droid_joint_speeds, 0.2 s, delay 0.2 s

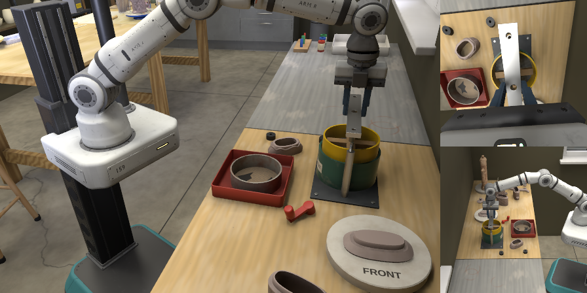R joints -31 49 56 0 75 -82, 657 358 201, 0 0 -100, 92 39 0, 32. Torso joints 481. Base. Camera 960 -452 594, -60 62 -51, 75 66 -6

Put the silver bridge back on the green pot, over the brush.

[0.00, 0.01, 0.05, 0.00, -0.06, 0.00, 0.80, 0.000, 0.000, 0.000, 0.00]
